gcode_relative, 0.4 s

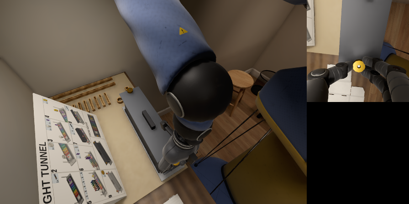R 452 -41 155, 0 1 -100, -90 -43 -1, 18, tips 0 -21 176, 15 20 178, -15 18 178. Base. Camera 549 94 663, -9 -62 -78, -99 13 1

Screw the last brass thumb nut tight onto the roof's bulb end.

G91 G1 X0.1 Y-2.2 Z0.4 A0.2 B0.2 C-40.4 S2.8
M100 (thumb) 0.0 1.0 -0.2
M100 (index) 0.0 1.1 0.5
